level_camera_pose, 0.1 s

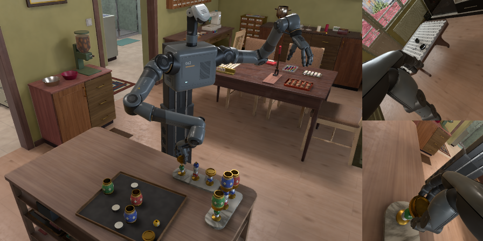R 20 900 1205, 0 100 1, -47 0 88, 47, tips 17 15 124, 26 78 125, 6 79 125, -14 43 56. L 653 465 1534, 0 100 0, -49 0 87, 96, tips 17 13 122, 29 -106 123, 6 -107 125, -18 -107 121. Camera 1020, 1 49 87, 100 -2 0
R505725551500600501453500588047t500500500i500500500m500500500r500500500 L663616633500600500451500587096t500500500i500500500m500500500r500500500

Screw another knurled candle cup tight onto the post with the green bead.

R505726551500600500453500588032t502521496i499489499m500490498
